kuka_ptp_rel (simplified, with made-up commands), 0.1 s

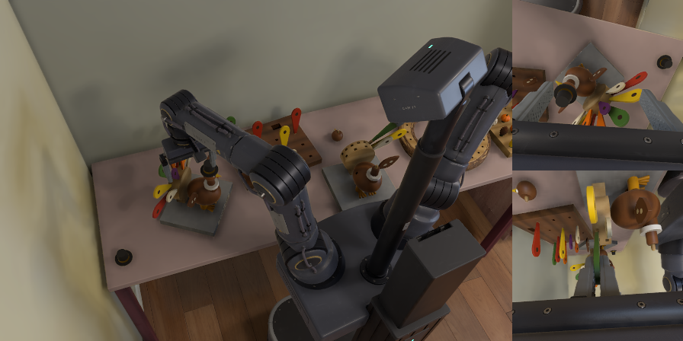R joints 30 13 -15 108 32 82 -140, 335 -300 226, 12 80 -59, -99 15 0, 6. L joints 80 -7 59 95 -13 82 -20, 344 380 341, 0 0 -100, 0 100 0, 110. Torso joints 526. Base. Camera -413 538 1318, 55 -25 -79, -42 -91 0

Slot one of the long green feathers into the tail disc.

R: PTP_REL {A1 -0.22, A2 0.04, A3 0.10, A4 0.36, A5 -0.10, A6 -0.71, A7 0.07}
R: GRIP(0.0)
